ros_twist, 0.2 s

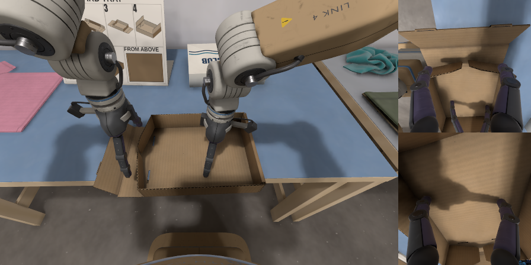R 375 -34 816, 1 7 -100, -97 22 0, 126, tips 0 -75 146, 0 74 147. L 353 167 869, 1 0 -100, 100 3 1, 126, tips 0 75 146, 0 -74 147. Base. Head 0 52. Camera 109 1 1234, 61 0 -79, 0 -100 0

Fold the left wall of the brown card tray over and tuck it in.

right_twist: {linear: {x: 0.000, y: 0.000, z: 0.000}, angular: {x: 0.00, y: 0.00, z: 0.00}}
right_gripper: {position: 0.117}
right_thumb: {thumb_x: 0.000, thumb_y: 0.000, thumb_z: 0.000}
right_index: {index_x: 0.000, index_y: 0.000, index_z: 0.000}
left_twist: {linear: {x: 0.000, y: -0.001, z: -0.008}, angular: {x: 0.00, y: 0.00, z: 0.00}}
left_gripper: {position: 0.126}
left_thumb: {thumb_x: 0.000, thumb_y: 0.000, thumb_z: 0.000}
left_index: {index_x: 0.000, index_y: 0.000, index_z: 0.000}
cmd_vel: {linear: {x: 0.000, y: 0.000}, angular: {z: 0.00}}
head: {pan: 0.00, tilt: 0.00}
